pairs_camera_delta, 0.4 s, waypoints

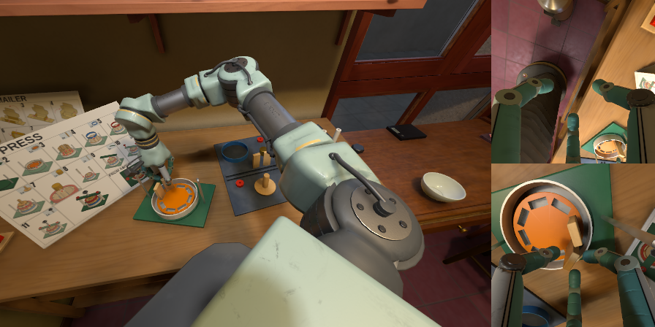R -280 47 633, -1 71 70, -63 -55 55, 33, tips 0 -29 146, 18 13 145, -18 13 145. L -531 261 255, -1 69 72, -86 -37 35, 60, tips 0 38 147, 33 -19 147, -33 -19 146. Base. Head -49 46. Camera 585, 0 -69 -72

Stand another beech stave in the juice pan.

R: position x=+41 y=-46 z=-21 rotation rx=+0.0 ry=+3.5 rz=+3.6 grip=+25 thumb thumb_x=+0 thumb_y=-9 thumb_z=+1 index index_x=+14 index_y=+5 index_z=+2 middle middle_x=-14 middle_y=+5 middle_z=+2 | L: position x=+0 y=+0 z=+0 rotation rx=+0.0 ry=+0.0 rz=+0.0 grip=-1 thumb thumb_x=+0 thumb_y=+0 thumb_z=+0 index index_x=+0 index_y=+0 index_z=+0 middle middle_x=+0 middle_y=+0 middle_z=+0 | base forward=+0 left=+0 turn_left=+0.0
